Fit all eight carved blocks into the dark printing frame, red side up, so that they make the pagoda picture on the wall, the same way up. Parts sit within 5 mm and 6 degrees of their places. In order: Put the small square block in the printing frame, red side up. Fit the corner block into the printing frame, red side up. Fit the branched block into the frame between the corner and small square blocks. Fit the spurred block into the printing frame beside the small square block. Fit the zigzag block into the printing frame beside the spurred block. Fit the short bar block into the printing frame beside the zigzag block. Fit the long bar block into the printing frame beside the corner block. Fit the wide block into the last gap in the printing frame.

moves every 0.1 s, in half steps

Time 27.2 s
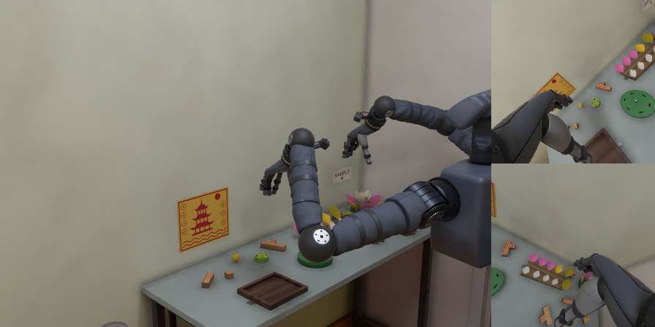C515 R596622710500600500446500584096t515488623i521606624m504606625r487607622l472604602e680595725 L527634641500600500554500416096t515512623i521394624m504394625r487393622l472396602e543639561

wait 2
Li501500500r500511501l500502501
Li502500500m501500500r500542494l502524507
Lm502500500r502564467l506554496
Li502500500r503552448l507562468
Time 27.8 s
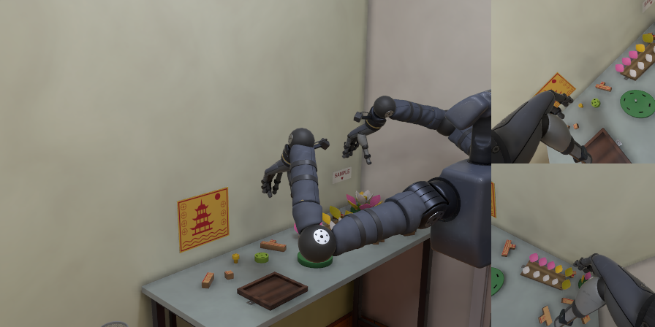C515 R596622710500600500446500584096t515488623i521606624m504606625r487607622l472604602e680595725 L527634641500600500554500416096t515512623i523395624m505394625r488436614l474422609e543639561

Lr502525456l504539454
Ll502512462
Lr500500495
Lt500499500i500501500m500501500r500499495l501499494
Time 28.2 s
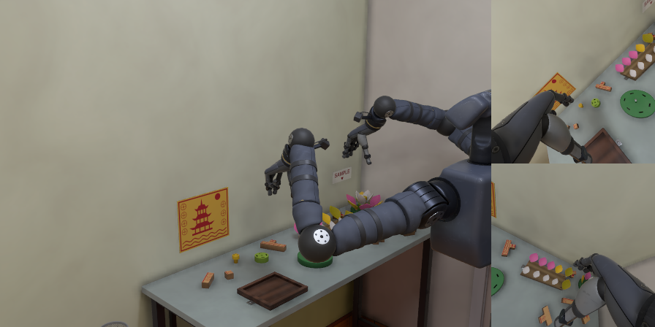C515 R596622710500600500446500584096t515488623i521606624m504606625r487607622l472604602e680595725 L527634641500600500554500416096t515512623i524395624m506394625r490461571l478461563e543639561

R497488492e499484492 L490510501500498500500t500491501i500512501m500509500
R492468483e495462478 L474528504500494500500t500489501i500515501m500512500l500500499
R486448474e493442465 L456550504500476500500t500485501i500513500m500512500
R483438466e492434455 L440568504500450500500t500487500i500511500m500512500
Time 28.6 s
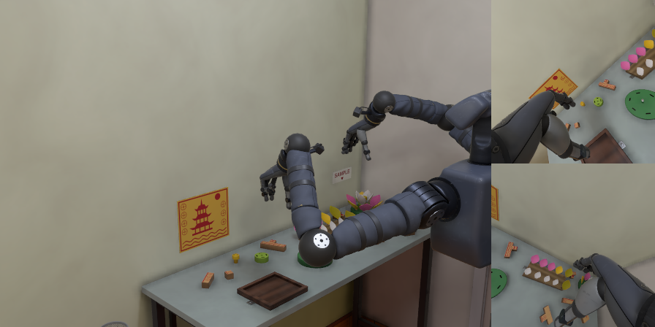C515 R595616707500600500446500584096t515488623i521606624m504606625r487607622l472604602e679588720 L522640642500600500561500421079t515501624i524409625m506405625r490460567l479461560e544643562

R483432464e486442454 L430576506500432500500t500487500i500512500m500512500
R483430464e485446450 L426580508500420500500t500486500i500513500m500512500
R483432464e485450448 L425584510500414502500t500494500i500505500m500512500
R483434464e481458448 L422584509500412502500t500496500i500504500m500505500
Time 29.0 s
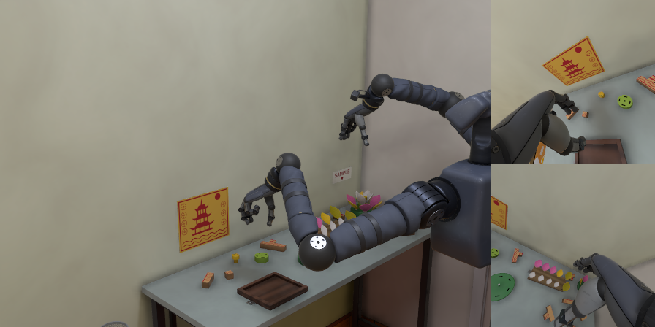C515 R591601699500600500446500584096t515488623i521606624m504606625r487607622l472604602e676576709 L506657643501600500594499466050t515486624i524422625m506420625r490460567l479461560e543647565

R483432464e479466448 L424584508500412502500t500497500m500504500
R483432464e482462440 L427584510498412502500
R483434464e488454427 L431586509498420502500t500496500i500502500m500504500r500500499
R483434464e489454421 L439588508498436502500t501486498i499508499m500508498r500500497l500500498
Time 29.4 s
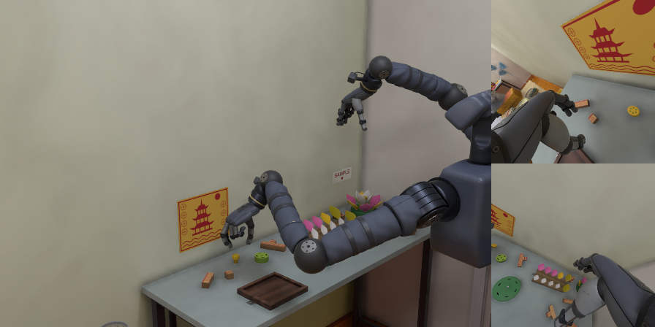C515 R587587691500600500446500584096t515488623i521606624m504606625r487607622l472604602e672567696 L490676645501600500596499528044t515483624i524424625m506424625r490460566l479461560e542657582

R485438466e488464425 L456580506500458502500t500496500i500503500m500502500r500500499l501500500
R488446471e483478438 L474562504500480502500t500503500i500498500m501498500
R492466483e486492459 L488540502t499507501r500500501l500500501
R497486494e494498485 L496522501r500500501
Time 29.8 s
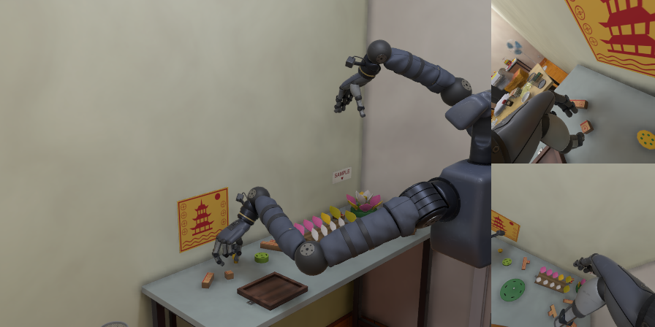C515 R584576685500600500446500584096t515488623i521606624m504606625r487607622l472604602e669562683 L483689646500600500589500546041t515481624i524425625m506425625r490460566l479461559e544662589

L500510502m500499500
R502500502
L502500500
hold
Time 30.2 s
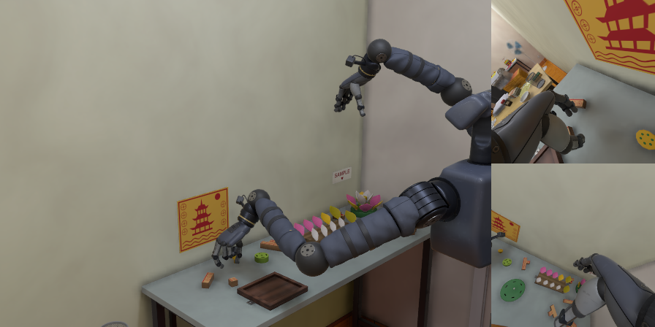C515 R584576685500600500446500584096t515488623i521606624m504606625r487607622l472604602e669562682 L483691646500600500589500546043t515482625i524424625m507424625r490460566l478461559e544663589

hold
hold
L503490492500496500500
L507484479500494500500
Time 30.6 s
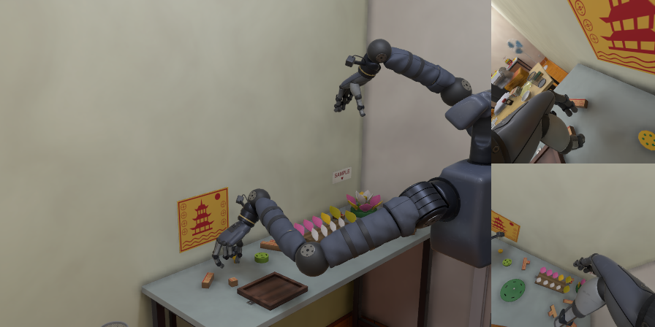C515 R584576685500600500446500584096t515488623i521606624m504606625r487607622l472604602e669562682 L484690645500600500588500547043t515482625i524424625m507424625r490460566l478461559e544663588

L513486462500492500500
L516496451500490500500
L512502456500492500500
L510508468
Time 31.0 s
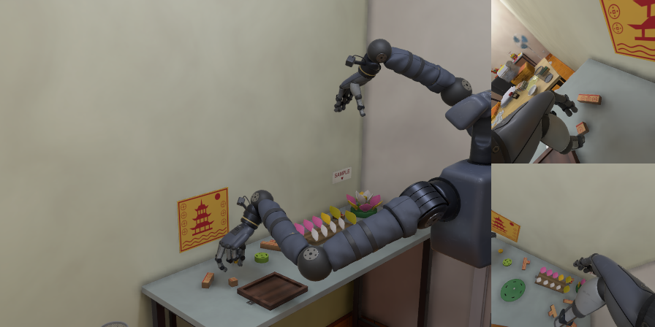C515 R584576685500600500446500584096t515488623i521606624m504606625r487607622l472604602e669562683 L486689636500600500585500552043t515482625i524424625m507424625r490460566l478461559e544662580

L506510483
L501508496
L500504500
L500504500
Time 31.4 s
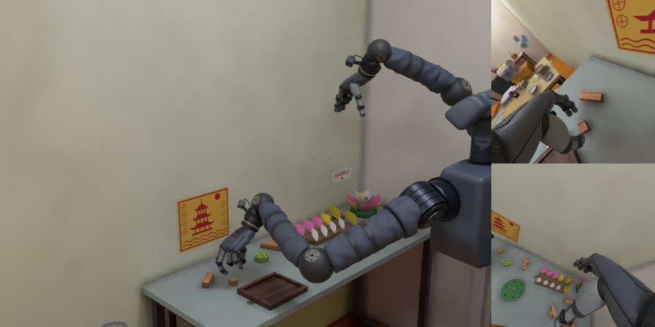C515 R584576685500600500446500584096t515488623i521606624m504606625r487607622l472604602e669562683 L487691634500600500585500552043t515482625i524424625m507424625r490460566l478461559e545662578

hold
hold
hold
L502518498t500494500i500505500m500505500
L501534494
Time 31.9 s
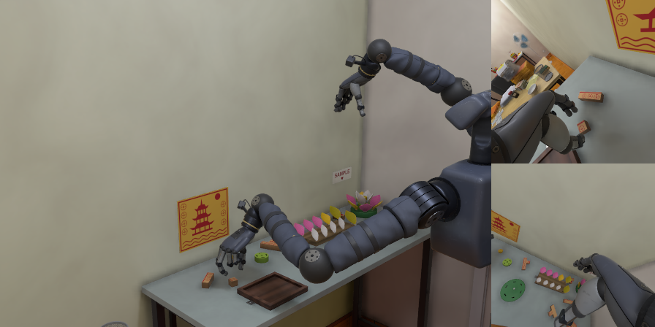C515 R584576685500600500446500584096t515488623i521606624m504606625r487607622l472604602e669562683 L487692634500600500585500552041t515481625i524425625m507425625r490460566l478461559e545663577

L501538494t500494500i500505500m500505500
L500530498t500495500i500505500m500505500
L500520500t500496500i500505500m500505500
L500512502t500495500i500505500m500505500
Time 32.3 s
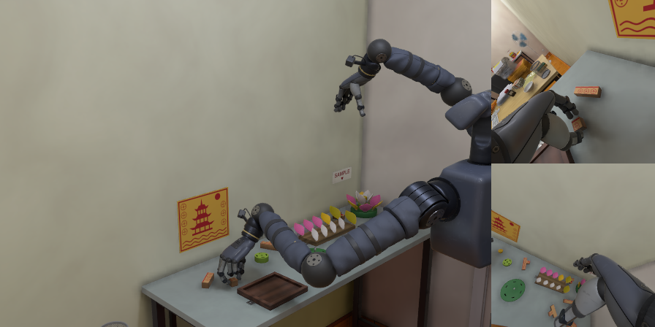C515 R584576685500600500446500584096t515488623i521606624m504606625r487607622l472604602e669562682 L487699633500600500585500552027t515474625i524432625m506432625r490460566l478461559e547665576

Lt500495500i500505500m500505500
Lt500495500i500505500m500505500
Lt500500499i500505500m500505500
Lt500495498i500501499m500501499
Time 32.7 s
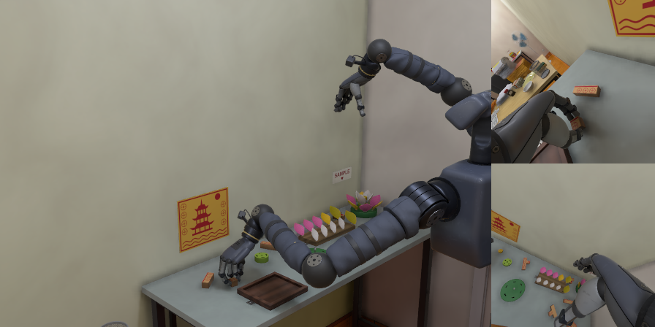C515 R584576685500600500446500584096t515488623i521606624m504606625r487607622l472604602e669562682 L487700634500600500585500552021t515472625i524437626m507436626r490460566l478461559e547665576

Lt501488496i499503498m499503498r500500497l501500498
L502496500t502480495i499505498m499505497
L502476498t502482495i499507498m499507497r500500497l501499497
L504452497500504500500t501484496i499508498m500508497r500500497
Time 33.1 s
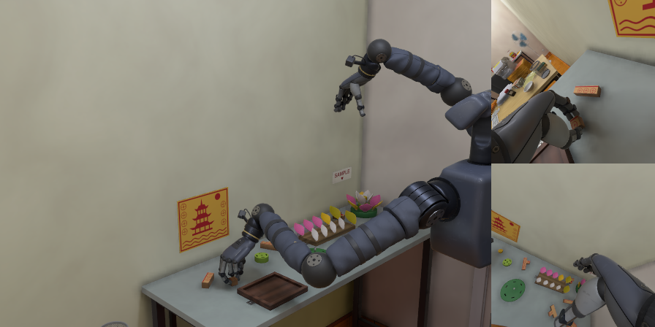C515 R584576685500600500446500584096t515488623i521606624m504606625r487607622l472604602e669562682 L487698633500600500585500552018t515469624i524435625m506436625r490460563l479461557e547664576

L518434498500526500500i499509498r500500497l501500498
L531432494500548500500r500500497l500500498
L537450491500562500500r500500497l500500498
L535470493500568498500
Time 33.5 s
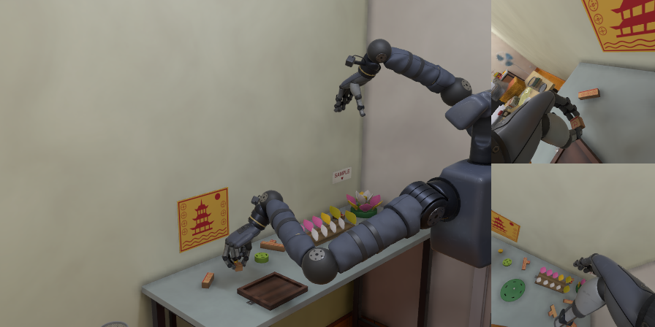C515 R584576685500600500446500584096t515488623i521606624m504606625r487607622l472604602e669562682 L492685632500600500597500524018t515469624i524436625m506436625r490460560l479460555e546656565

L536482497500572498500r500499497l500499498e524472428
L536486497500574500500e536508441
L538492495500576500500e544532452
L539494491500582500500r500499498l500499498
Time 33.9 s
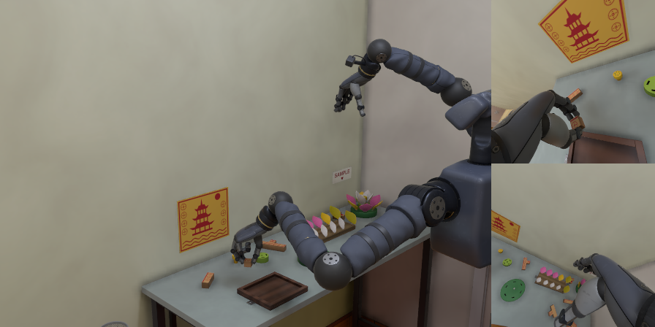C515 R584576685500600500446500584096t515488623i521606624m504606625r487607622l472604602e669562683 L499682631500600500597500476018t515469624i524436625m506436625r490459558l478459553e553655551

L541494490500586500500
L543496490500588500500
L543498492500590500500r499498499
L543500492500590500500
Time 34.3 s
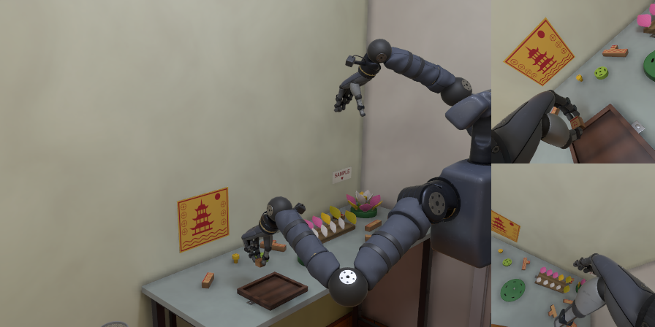C515 R584576685500600500446500584096t515488623i521606624m504606625r487607622l472604602e669561683 L510681629500600500556500417018t515469624i524436625m506436625r490458556l478458551e561662546

L543500492500590500500
L545502492500590500500
L545502492500590500500
L545504492500590498500
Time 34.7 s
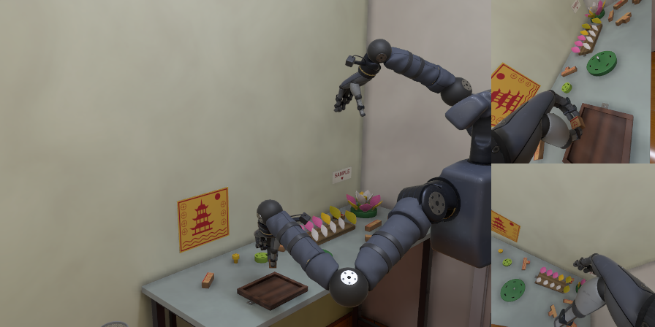C515 R584576685500600500446500584096t515488623i521606624m504606625r487607622l472604602e669561683 L519682627499600500493500400018t515469624i524436625m506436625r490457556l478458551e560661546

L545506492498590498500e471464510
L551512491498588500500e473460508
L555522490500580500500e480468505
L545532492500552498500
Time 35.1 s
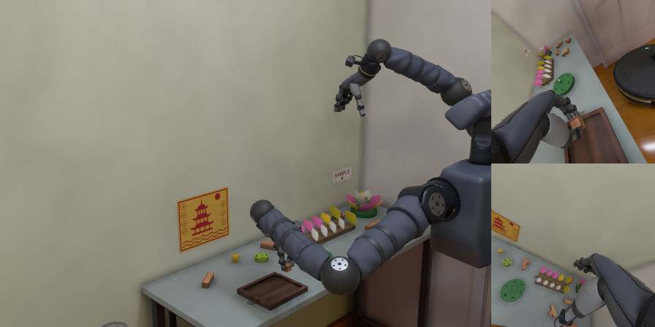C515 R584576685500600500446500584096t515488623i521606624m504606625r487607622l472604602e669562682 L530684625499600500435500424018t515469624i524436625m506436625r490457556l478458551e555654547

L529538494500522498500
L514530496
L504516499
hold
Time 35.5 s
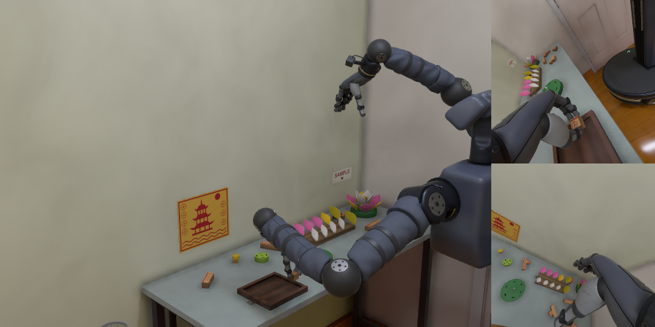C515 R584576685500600500446500584096t515488623i521606624m504606625r487607622l472604602e669562682 L534690625500600500428500431018t515469624i524436625m506436625r490457556l478458551e557656547

L500502500
hold
hold
hold
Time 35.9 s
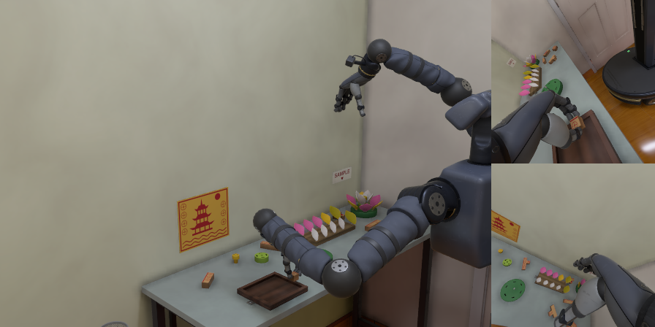C515 R584576685500600500446500584096t515488623i521606624m504606625r487607622l472604602e669562682 L534691625500600500428500431018t515469624i524436625m506436625r490457556l478458551e557656547

L498504500t502485495
L496510499500498500500
L498518498
L500524500
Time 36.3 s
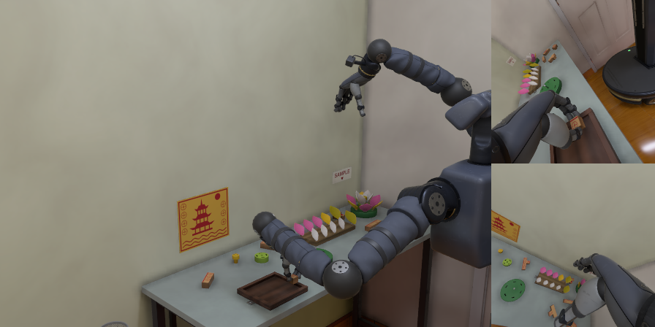C515 R584576685500600500446500584096t515488623i521606624m504606625r487607622l472604602e669562682 L533694624501600500428500430018t515469624i524436625m506436625r490457556l478458551e557657547

L500524500
L500522500
L505514503
L507504507
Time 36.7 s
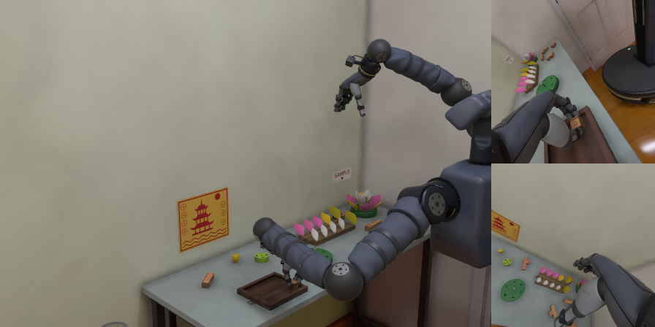C515 R584576685500600500446500584096t515488623i521606624m504606625r487607622l472604602e669562682 L534698625500600500428500430018t515469624i524436625m506436625r490457556l478458551e558658547

hold
hold
hold
Lt501492498i499504499m500504499
L502502500t500501500i500501500m500501500
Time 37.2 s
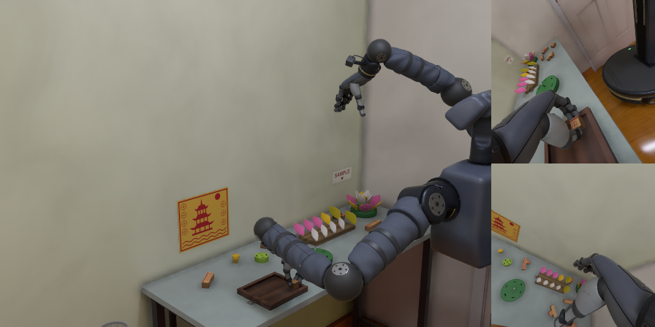C515 R584576685500600500446500584096t515488623i521606624m504606625r487607622l472604602e669562682 L534698625500600500428500430019t515470624i524436625m506436625r490457556l478458551e558658547

Lt500502500i500498500m500498500
L500498500t500502500i500497500m500497500
L500488500t500502500i500495500m500495500
L500474500t500507500i500492500m500492500r500501502l500501501
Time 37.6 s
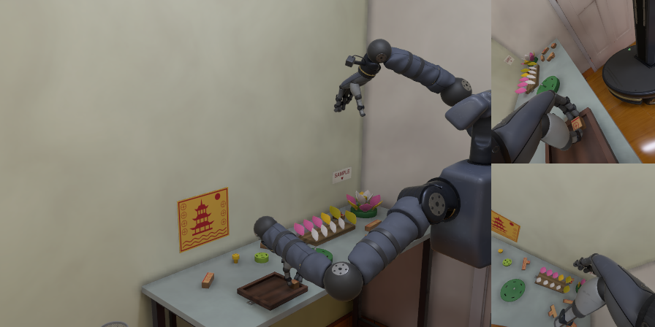C515 R584576685500600500446500584096t515488623i521606624m504606625r487607622l472604602e669562682 L534696625500600500428500430026t515473624i524433625m507432625r490457556l478458551e558658547

L500462500t500510500i500491500m500491500r501503503l501503503
L500454500i500493500r500502506l500501504
L500454500r500501504l501501503
L502462500r500500503l500499504
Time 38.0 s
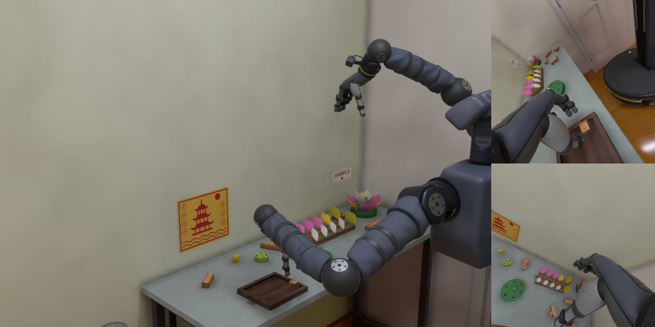C515 R584576685500600500446500584096t515488623i521606624m504606625r487607622l472604602e669562682 L534688625500600500428500430043t515482624i524425625m507424625r490459561l478460555e556656547

L500478500r500500502l501501504
Lr500500502l501501504
Lr500500502
Lr500500502
Lr500500502
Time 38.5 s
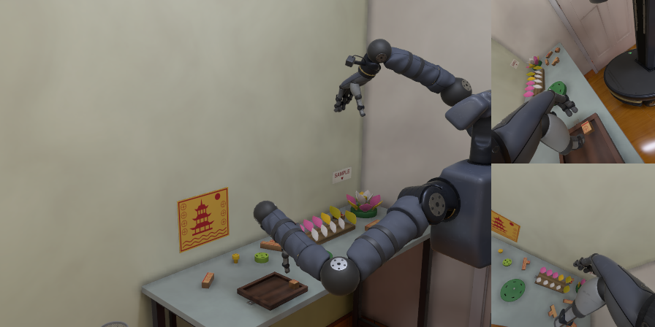C515 R584576685500600500446500584096t515488623i521606624m504606625r487607622l472604602e669562682 L534685625500600500428500430043t515482624i524424625m507424625r490460564l479461559e556655548

R500492500e500492500 L502492500r500500502e500488498
R500482500e500482500 L502482500e500476498
R502470500e500468502 L500470500e500466500
R502458500e500460500 L500458502e500460500
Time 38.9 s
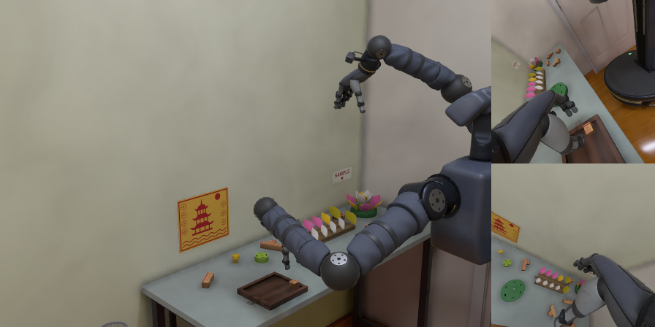C515 R584572685500600500446500584096t515488623i521606624m504606625r487607622l472604602e668558682 L534681625500600500428500430043t515482624i524424625m507424625r490460566l479461559e556650547

R500448500e497456494 L500448502e498456500
R500448500e497458492 L502448500e498456500
R500454500e497460496 L500454500e500458500
R500458500e500460500 L500458500e500458500
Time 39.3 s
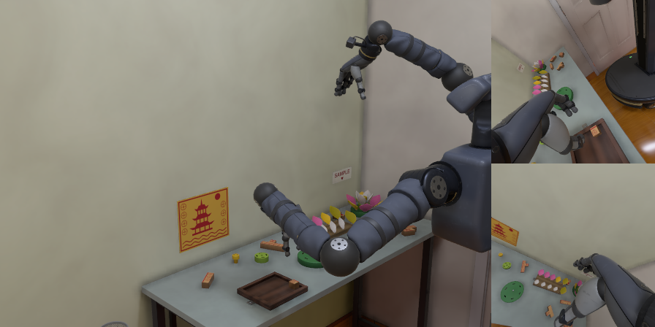C515 R584561685500600500446500584096t515488623i521606624m504606625r487607622l472604602e668549681 L534670625500600500428500430043t515482624i524424625m507424625r490460566l479461559e555641548

R500460500e500458500 L500460500e500458500
R502460500e500458500 L500458500e500458500
R502458500e500460500 L502458500e500460500
R502462500e500460502 L502462500e502462500
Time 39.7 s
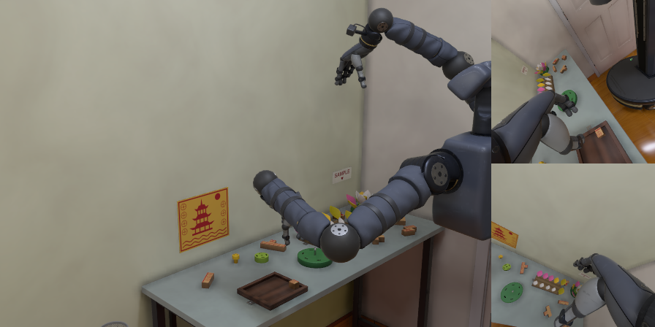C515 R584553685500600500446500584096t515488623i521606624m504606625r487607622l472604602e668540681 L534662625500600500428500430043t515482624i524424625m507424625r490460566l479461559e555632548

R500464500e500460502 L500464500e502462500
R500460502e500460500 L500460500e500460500
R500458502e500460500 L500458500e500460500
R502460500e500460500 L500460500e500460500
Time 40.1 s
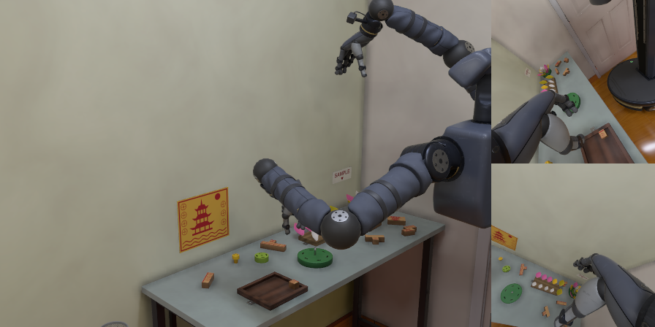C515 R584544685500600500446500584096t515488623i521606624m504606625r487607622l472604602e668531681 L534654625500600500428500430043t515482624i524424625m507424625r490460566l479461559e555623548

R502462498e500460502 L500462500e500460500
R500466500e503460504 L500466500e502460500
R500474502e503460510 L500474500e504464497
R500484502e503476508 L502484500e502478500
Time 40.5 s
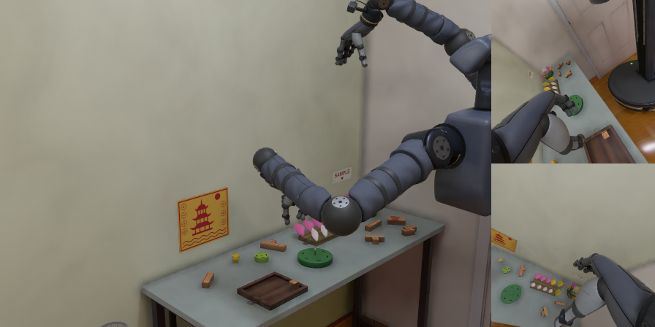C515 R584536685500600500446500584096t515488623i521606624m504606625r487607622l472604602e668522682 L534646625500600500428500430043t515482624i524424625m507424625r490460566l479461559e555615547

R500494500
hold
hold
hold
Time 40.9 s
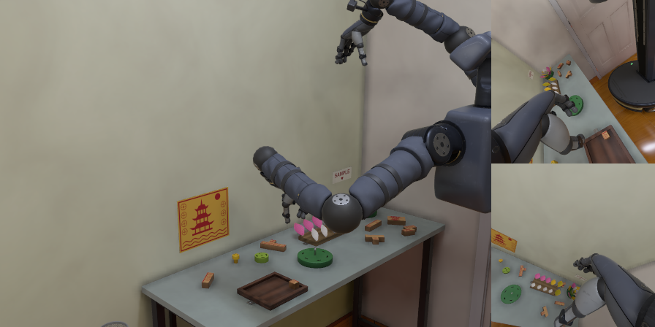C515 R584536685500600500446500584096t515488623i521606624m504606625r487607622l472604602e668521683 L534645625500600500428500430043t515482624i524424625m507424625r490460566l479461559e556614547

hold
B502500496
B507500484
L498500502 B514500467
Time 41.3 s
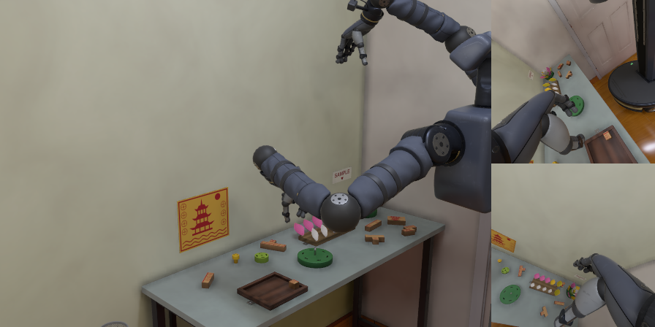C515 R585535687500600500447500585096t515488623i521606624m504606625r487607622l472604602e669521684 L534645628500600500427500432043t515482624i524424625m507424625r490460566l479461559e554614550

R499502510 L499502508 B520499451
B525499439
R504502512 B528498434
B529498433
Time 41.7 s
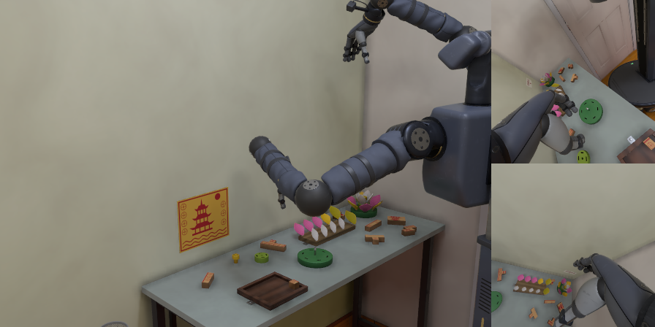C515 R592536708500600500460500592096t515488623i521606624m504606625r487607622l472604602e677521693 L534645656500600500418500443043t515482624i524424625m507424625r490460566l479461559e541614581

L502498500 B527498437
B523499447
B518499460
B511500475
